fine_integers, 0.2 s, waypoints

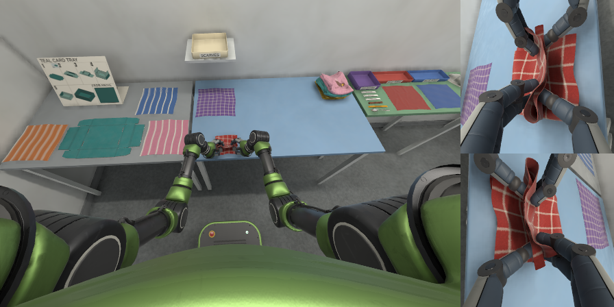R 606 -47 799, 59 50 -63, 73 -1 68, 0, tips 0 -5 144, 12 7 146, -12 8 146. L 601 30 801, 58 -52 -63, -73 1 -68, 0, tips 0 5 143, 12 -6 145, -12 -8 145. Base. Camera 99 -3 1633, 48 -2 -88, -4 -100 0
60604,-4747,79867,17058,20915,12704,0,0,-540,14391,1151,713,14593,-1151,778,14579,60122,3028,80082,-16800,21240,-12780,0,0,549,14322,1152,-636,14537,-1152,-750,14507,0,0,0

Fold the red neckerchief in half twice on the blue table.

60204,-4730,79667,17056,20914,12704,59,0,-48,14172,1152,252,14367,-1151,348,14425,59723,3046,79882,-16696,21182,-12850,0,0,-785,13635,1151,535,14016,-1151,358,14015,61,36,1
